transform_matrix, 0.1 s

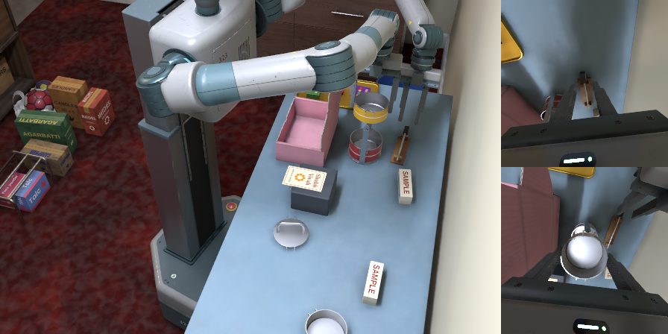R 459 209 192, 3 -9 -100, 96 29 0, 99. L 541 344 71, 7 -36 -93, 98 19 0, 40. Base. Camera 903 -1087 1325, -39 57 -72, 85 53 -4
right matrix: -0.284 0.958 0.032 0.459 0.954 0.285 -0.094 0.209 -0.099 0.004 -0.995 0.192; gripper: 0.099
left matrix: -0.176 0.982 0.069 0.541 0.915 0.189 -0.356 0.344 -0.363 0.000 -0.932 0.071; gripper: 0.040
base: 0.000 0.000 0.000

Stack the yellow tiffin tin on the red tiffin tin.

right matrix: -0.284 0.958 0.021 0.459 0.958 0.285 -0.040 0.208 -0.044 0.009 -0.999 0.185; gripper: 0.089
left matrix: -0.176 0.982 0.069 0.540 0.915 0.189 -0.355 0.344 -0.362 0.000 -0.932 0.071
